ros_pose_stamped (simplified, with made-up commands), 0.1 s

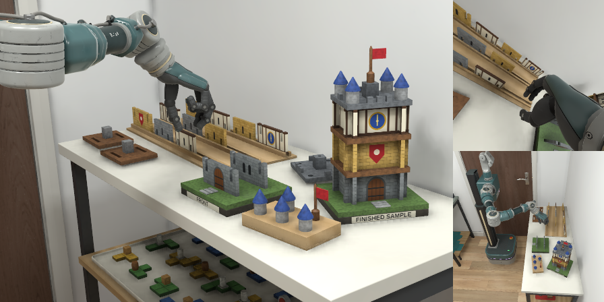R 569 -290 101, 1 0 -100, 99 -10 1, 28, tips 15 25 124, 24 69 125, 6 68 125, -10 40 66, -21 39 59. Base. Camera -111 -1461 438, 53 80 -28, 83 -56 -4
pose: {position: {x: 0.5691, y: -0.2903, z: 0.1015}, orientation: {x: 0.742, y: 0.670, z: 0.004, w: 0.002}}
gripper: {position: 0.0282}
thumb: {thumb_x: 0.0153, thumb_y: 0.0251, thumb_z: 0.1241}
index: {index_x: 0.0240, index_y: 0.0686, index_z: 0.1251}
middle: {middle_x: 0.0062, middle_y: 0.0682, middle_z: 0.1249}
ring: {ring_x: -0.0101, ring_y: 0.0403, ring_z: 0.0657}
little: {little_x: -0.0215, little_y: 0.0394, little_z: 0.0591}
base: {forward: 0.0000, left: 0.0000, turn_left: 0.000}

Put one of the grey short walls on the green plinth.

pose: {position: {x: 0.5835, y: -0.2352, z: 0.1003}, orientation: {x: 0.738, y: 0.675, z: 0.004, w: 0.002}}
gripper: {position: 0.0278}
thumb: {thumb_x: 0.0152, thumb_y: 0.0251, thumb_z: 0.1241}
ring: {ring_x: -0.0101, ring_y: 0.0398, ring_z: 0.0661}
little: {little_x: -0.0212, little_y: 0.0395, little_z: 0.0591}
